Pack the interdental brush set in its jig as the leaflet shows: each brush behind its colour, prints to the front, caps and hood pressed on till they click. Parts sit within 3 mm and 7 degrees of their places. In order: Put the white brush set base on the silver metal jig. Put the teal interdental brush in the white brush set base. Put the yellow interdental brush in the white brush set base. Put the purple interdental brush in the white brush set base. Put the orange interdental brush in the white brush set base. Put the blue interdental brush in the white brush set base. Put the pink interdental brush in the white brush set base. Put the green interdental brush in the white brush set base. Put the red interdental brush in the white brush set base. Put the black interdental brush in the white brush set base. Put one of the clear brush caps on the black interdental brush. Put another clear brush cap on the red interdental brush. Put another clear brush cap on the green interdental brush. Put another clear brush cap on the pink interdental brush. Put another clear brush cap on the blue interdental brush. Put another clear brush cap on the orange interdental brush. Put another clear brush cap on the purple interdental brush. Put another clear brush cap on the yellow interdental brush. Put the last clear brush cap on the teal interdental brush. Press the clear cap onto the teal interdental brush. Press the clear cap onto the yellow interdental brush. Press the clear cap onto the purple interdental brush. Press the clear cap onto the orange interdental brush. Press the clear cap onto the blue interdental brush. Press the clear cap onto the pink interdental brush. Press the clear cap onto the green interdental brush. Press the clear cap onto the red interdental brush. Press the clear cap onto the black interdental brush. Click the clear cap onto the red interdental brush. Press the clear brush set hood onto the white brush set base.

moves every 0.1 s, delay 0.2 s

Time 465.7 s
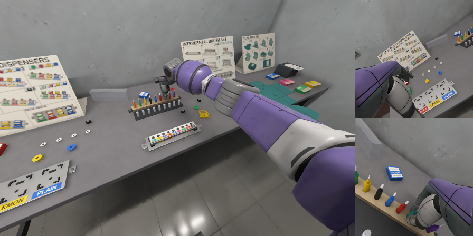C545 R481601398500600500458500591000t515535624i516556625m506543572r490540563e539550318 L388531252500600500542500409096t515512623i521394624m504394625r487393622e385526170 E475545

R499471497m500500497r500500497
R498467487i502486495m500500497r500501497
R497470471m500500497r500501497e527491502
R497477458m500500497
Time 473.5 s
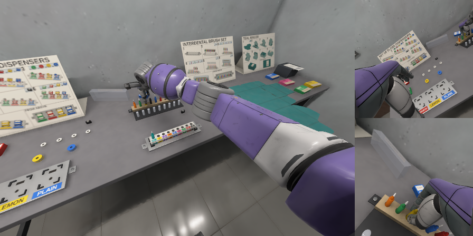C545 R454600386500600500458500591000t515537624i516558625m506544571r490540562e522550315 L388531252500600500542500409096t515512623i521394624m504394625r487393622e385526170 E475545

R505466488m500500497r500501497
R512469473
R517477461m500500497r500501498
R520487454500500500500
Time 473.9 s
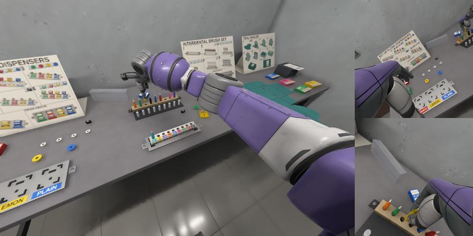C545 R455588382500600500458500591000t515537623i516558625m506544567r490541559e527545317 L388531252500600500542500409096t515512623i521394624m504394625r487393622e386526170 E475545

R521494451501500500500m500500497r500501498e541506501
R521499451501500500500e537505499
R521500451501500500500e531504498
R521501450
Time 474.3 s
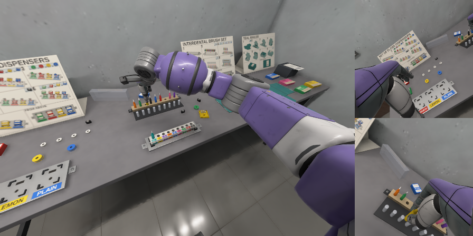C545 R463583363499600503458497591000t515537623i516558625m506544564r490542556e545547319 L388531252500600500542500409096t515512623i521394624m504394625r487393622e385526170 E475545

R521502450500500500500
R521503451500501501500
R520508454
R517514458e514508495
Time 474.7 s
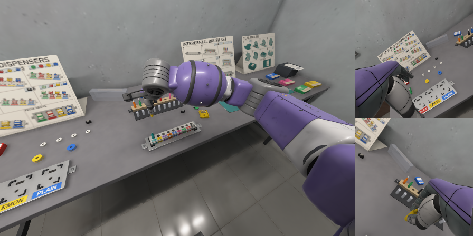C545 R472583342498600505458495591000t515537623i516558625m506544563r490542556e557549317 L388531252500600500542500409096t515512623i521394624m504394625r487393622e385526170 E475545

R512518470e509507496
R506520484
R502515495
hold
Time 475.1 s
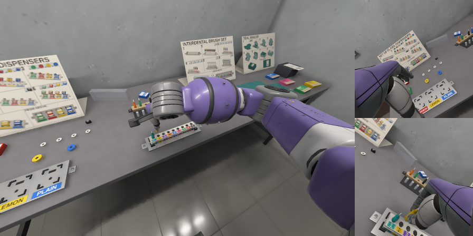C545 R478589326498600505459494591000t515537623i516558625m506544563r490542556e563553315 L388531252500600500542500409096t515512623i521394624m504394625r487393622e385526170 E475545

R500502500
hold
hold
R501502500502500501500
R502505499504500503500
